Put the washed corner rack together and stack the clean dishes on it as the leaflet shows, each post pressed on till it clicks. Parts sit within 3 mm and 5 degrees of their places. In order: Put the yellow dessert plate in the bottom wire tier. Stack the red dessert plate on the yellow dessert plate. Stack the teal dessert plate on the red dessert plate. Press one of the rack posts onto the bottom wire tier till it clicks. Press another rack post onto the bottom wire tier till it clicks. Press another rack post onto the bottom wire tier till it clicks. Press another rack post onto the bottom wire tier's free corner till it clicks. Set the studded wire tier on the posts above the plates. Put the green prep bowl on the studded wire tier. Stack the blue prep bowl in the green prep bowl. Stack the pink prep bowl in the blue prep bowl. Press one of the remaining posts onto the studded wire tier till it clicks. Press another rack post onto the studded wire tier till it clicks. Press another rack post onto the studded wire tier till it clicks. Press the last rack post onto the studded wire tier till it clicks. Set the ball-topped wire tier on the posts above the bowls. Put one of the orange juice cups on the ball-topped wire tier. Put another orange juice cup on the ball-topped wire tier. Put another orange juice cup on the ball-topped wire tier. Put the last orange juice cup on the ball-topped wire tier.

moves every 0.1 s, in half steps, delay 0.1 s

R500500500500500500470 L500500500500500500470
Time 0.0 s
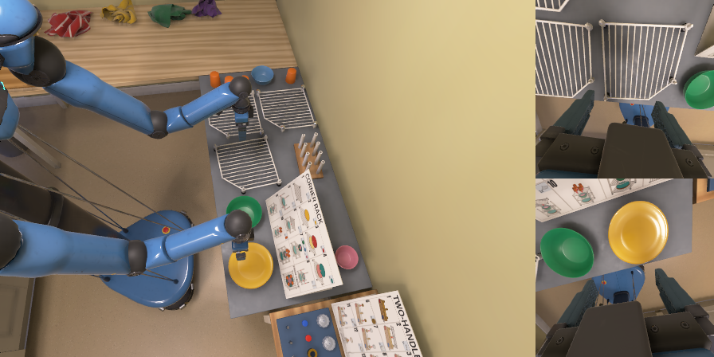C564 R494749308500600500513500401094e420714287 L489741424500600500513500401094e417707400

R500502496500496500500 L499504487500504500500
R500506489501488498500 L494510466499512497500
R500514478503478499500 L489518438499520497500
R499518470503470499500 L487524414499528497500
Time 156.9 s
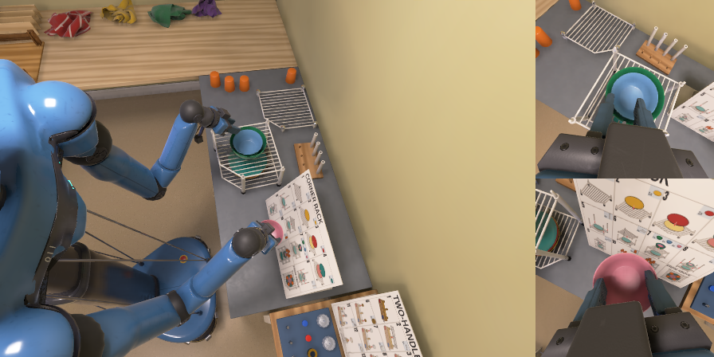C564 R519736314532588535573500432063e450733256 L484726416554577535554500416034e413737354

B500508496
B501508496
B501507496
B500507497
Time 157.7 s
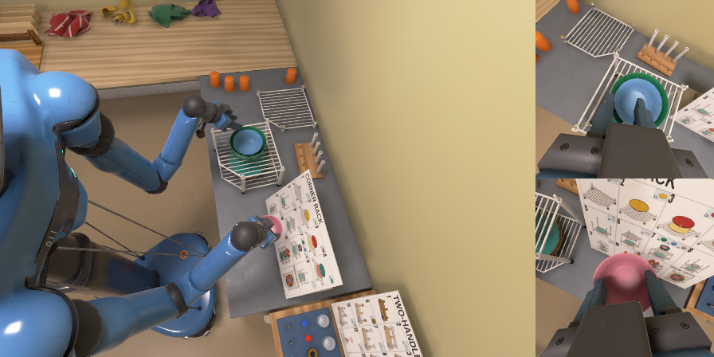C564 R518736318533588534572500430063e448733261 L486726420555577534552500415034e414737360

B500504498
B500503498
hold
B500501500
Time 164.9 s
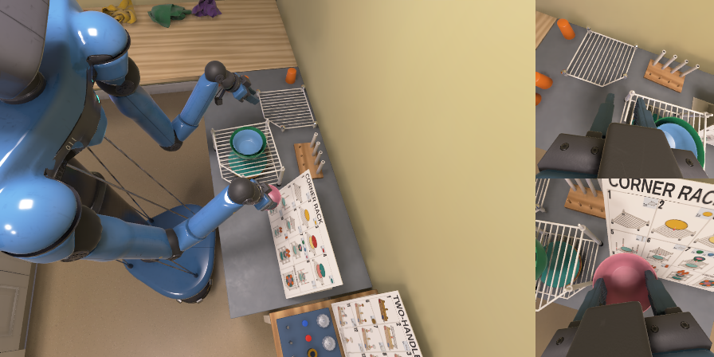C564 R517736347538588528559500419063e439733303 L503726453560577524538500407034e421737406

B501511495
B500510495
B500510495
B500511495
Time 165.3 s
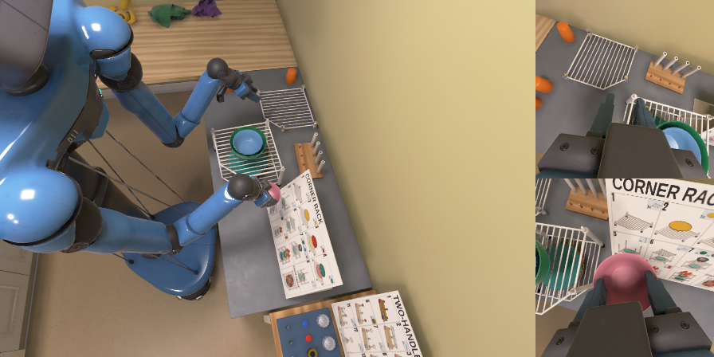C564 R517736350538588527558500419063e438733307 L504726456560577523536500407034e422737410

B500511495
B501510495
B501509496
B500509496
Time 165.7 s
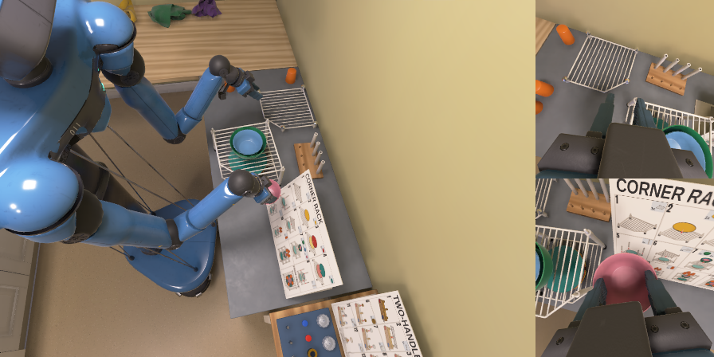C564 R517736352539588527557500418063e438733311 L506726459560577522535500406034e424737414

B500509496
B501509496
B500509496
B500508496
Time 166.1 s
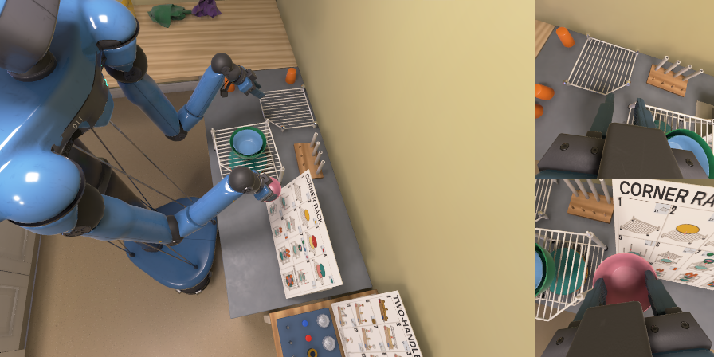C564 R518736355539588526556500417063e438733314 L508726461561577522534500406034e425737418

B500507496
B501507497
B500507497
B500506497
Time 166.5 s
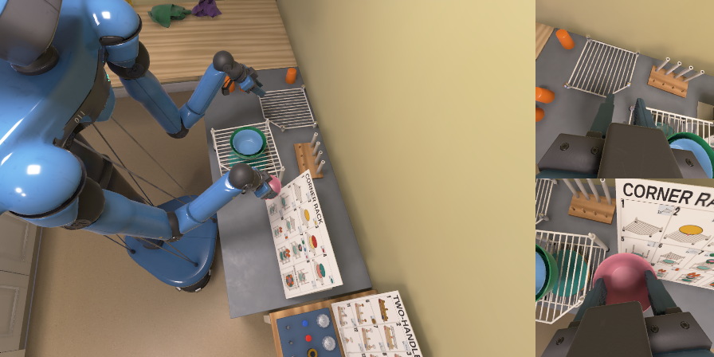C564 R518736357539588526555500416063e437733317 L509726463561577521532500405034e425737421

B500505497
B500504498
B500503499
B500503499
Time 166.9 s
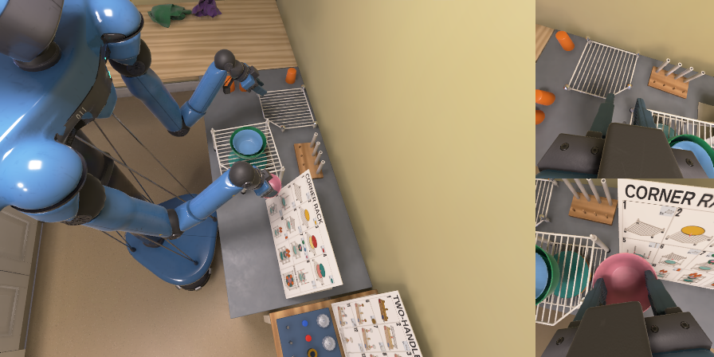C564 R518736358540588525554500416063e437733319 L510726465561577520532500405034e426737423

hold
B500502499
hold
hold
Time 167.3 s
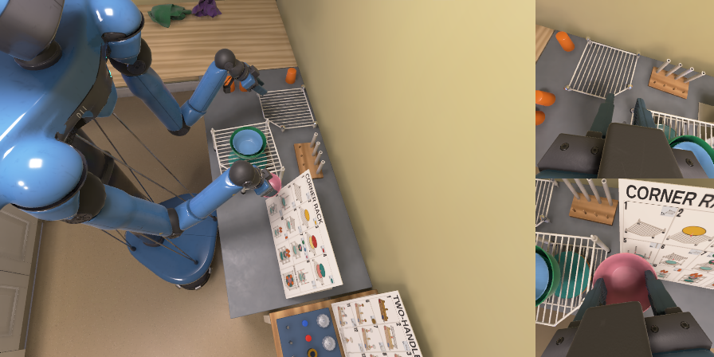C564 R518736359540588525554500416063e437733320 L510726465561577520531500405034e426737424

B500501499
hold
hold
hold
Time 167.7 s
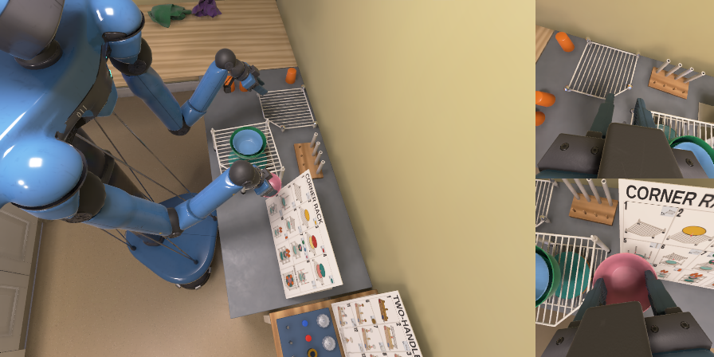C564 R518736359540588525554500416063e437733320 L511726466561577520531500405034e426737424

hold
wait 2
R492498521500494502500
R483496546498488502500
R473496570495480503500
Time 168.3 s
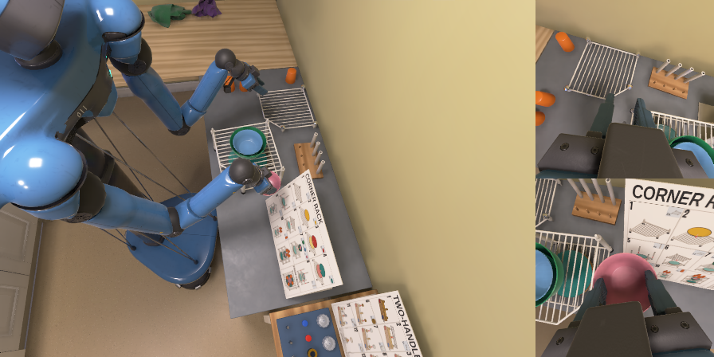C564 R517736362538589526556500417063e437733321 L511726465561577520531500405034e426737424

R465494589495474505500
R464492597495472505500
R461494599495470505500
R461494599495470505500
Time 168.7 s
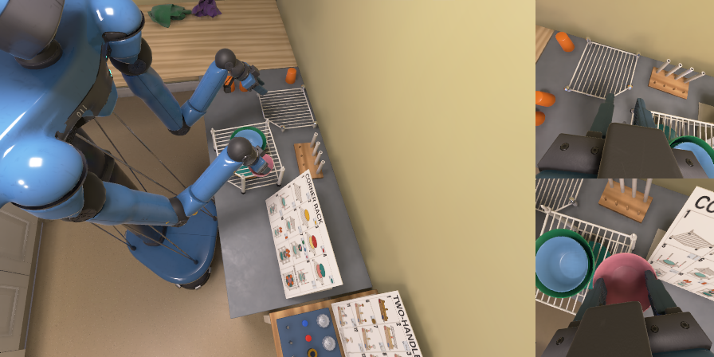C564 R509734382530591529571499430063e439731328 L511726466561577520531500405034e426737424

R462494597495470505500
R462496595495472505500
R465498589495474503500
R470502576497478504500
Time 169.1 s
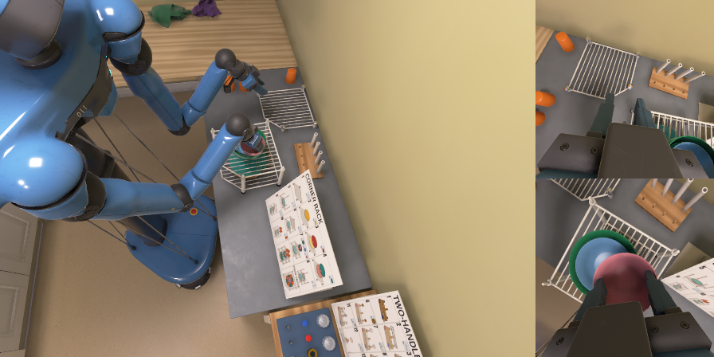C564 R501734403520593530585499448063e442726340 L511726466561577520531500405034e426737424

R477510557499482504500
R486530530500490502500
R496548511
R498552502
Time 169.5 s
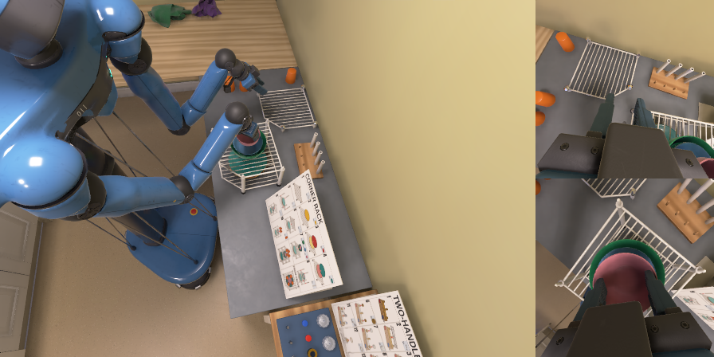C564 R497739414515594530590500457063e442723345 L511726466561577520531500405034e426737424

R498544498
R500526498
R500506500
hold
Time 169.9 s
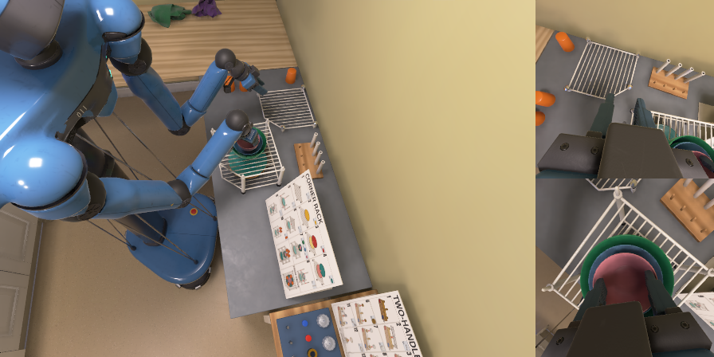C564 R497747414515594531590500457063e440726343 L511726465561577520531500405034e426737424

hold
hold
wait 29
R500514500
R502528500
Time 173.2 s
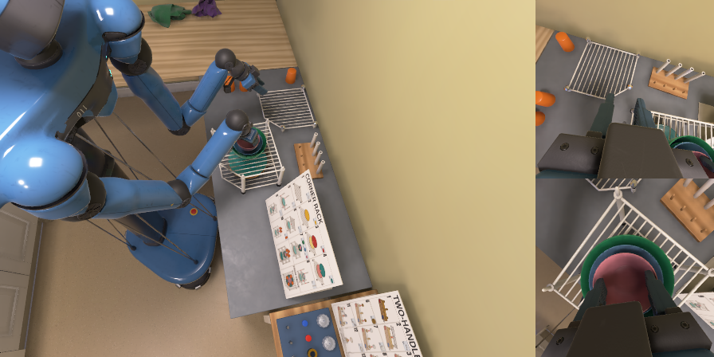C564 R497747414515594531590500457063e439726343 L511726466561577520531500405034e426737424

R502528500
R500520500
R498510498
hold
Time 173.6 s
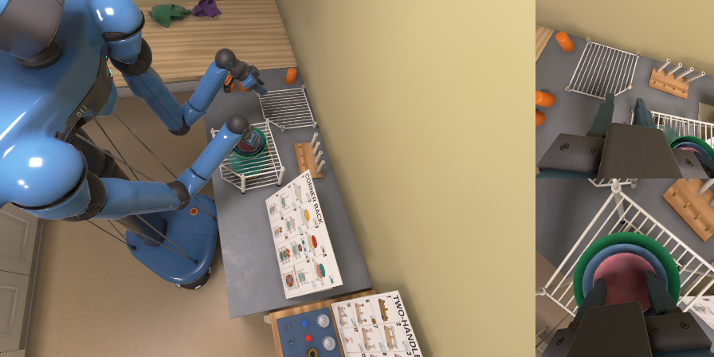C564 R497752414515594531590500457063e438727341 L511726466561577520531500405034e426737424

R500502500
R500502500500500500490
R500502500500500500490
R500502500498500500490
hold
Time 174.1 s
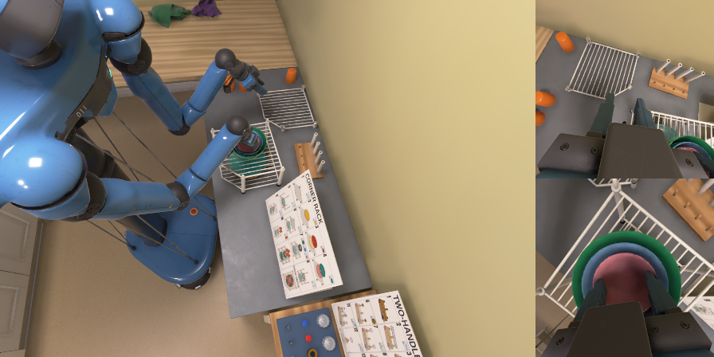C564 R497752414515594531590500457063e438727341 L511726466561577520531500405034e426737424

hold
R500502500500500502500
R500502500500500502490
R500498500500500500491
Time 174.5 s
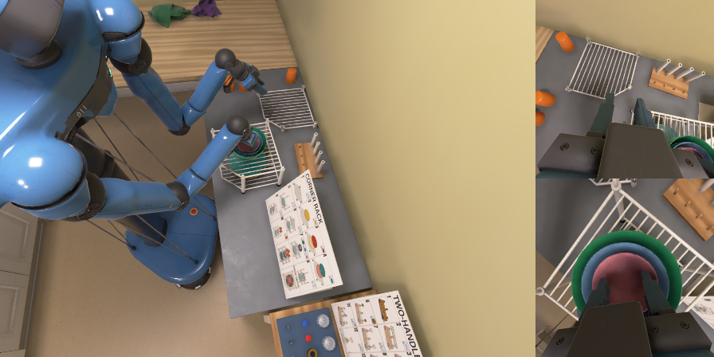C564 R497753414514594531590500457053e438727341 L511726466561577520531500405034e426737424

R500498500
hold
hold
hold
R500478500 L515508486500502502500
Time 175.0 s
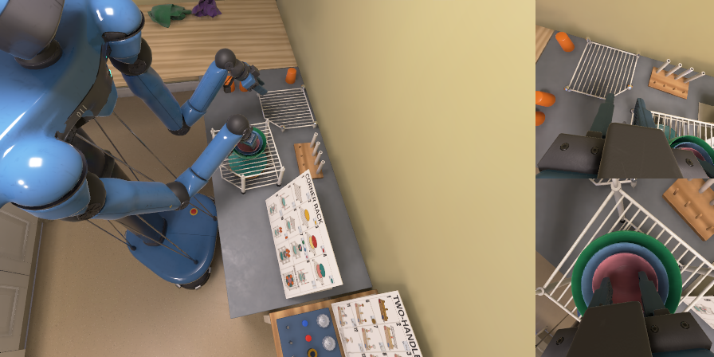C564 R497753414514594531590500457044e438727341 L511726466561577520531500405034e426737424

R500456498 L533516474500504502500
R502450490500502500500 L552526459500508502500
R505456474500508500500 L567534445499510504500
R510466449500518500500 L572536440499510506500
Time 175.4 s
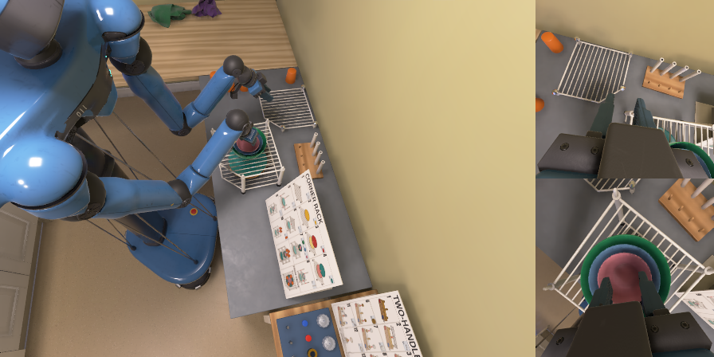C564 R497744412515594531590500456044e440726343 L519731459560578517527500404034e428737423

R516476424500526500500 L573536438499510504500
R519486408500528500500 L573536438499512504500
R518494402500528500500 L573538438499512504500
R517506408500530502500 L575538439499510504500
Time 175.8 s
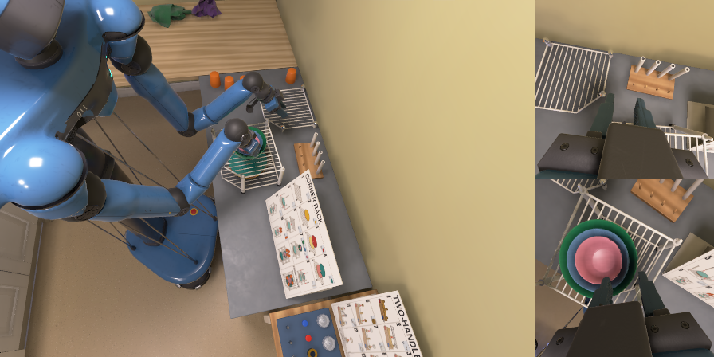C564 R501739395521594528579500439044e439728337 L536739445558580512519501402034e436736422

R518518414498534502500 L574538441499510504500
R519526410498536500500 L574538441499512506500
R518530404500536500500 L572538440499512506500
R519532400500534500500 L572536440499510504500
